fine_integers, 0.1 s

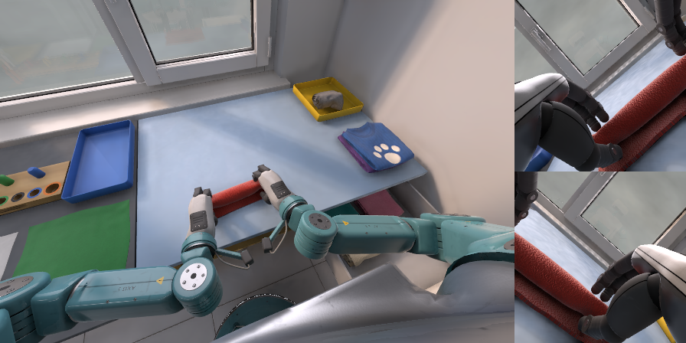R 458 -129 744, 54 8 -84, 84 4 55, 33, tips 15 23 124, 21 71 126, 4 71 125. L 448 22 744, 54 -8 -84, -84 3 -54, 32, tips 15 -23 124, 21 -71 125, 4 -69 125. Base. Head -20 54. Camera 202 -25 1206, 55 -20 -81, -34 -94 0
45827,-12878,74432,18489,19815,6357,3258,1518,2327,12433,2090,7075,12552,401,7096,12514,44845,2194,74367,-18632,19707,-6291,3171,1532,-2327,12436,2108,-7133,12526,409,-6864,12520,0,0,0,-3507,9508

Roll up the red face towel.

45531,-12850,74420,19396,20684,5135,3360,1528,2198,12424,2089,7107,12527,406,7076,12552,44555,2235,74358,-19517,20551,-5085,3266,1542,-2207,12433,2114,-7052,12576,406,-7079,12486,0,-1,-4,-3502,9505
